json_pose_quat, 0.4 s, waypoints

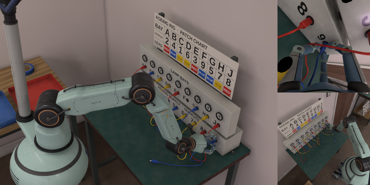R 647 -297 825, 90 -4 -44, 18 -87 45, 23, tips 0 -21 147, 17 10 147, -17 10 146. Base. Camera -317 -1074 2090, 44 64 -63, 82 -57 0
{"arm": {"position": [0.647, -0.297, 0.825], "rotation": [0.149, 0.823, 0.203, 0.509], "gripper": 0.023, "thumb": [0.000, -0.021, 0.147], "index": [0.017, 0.010, 0.147], "middle": [-0.017, 0.010, 0.146]}, "base": [0.000, 0.000, 0.000]}

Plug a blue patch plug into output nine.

{"arm": {"position": [0.592, -0.303, 0.832], "rotation": [0.155, 0.827, 0.215, 0.496], "gripper": 0.026, "thumb": [0.000, -0.022, 0.147], "index": [0.018, 0.011, 0.147], "middle": [-0.017, 0.011, 0.146]}}
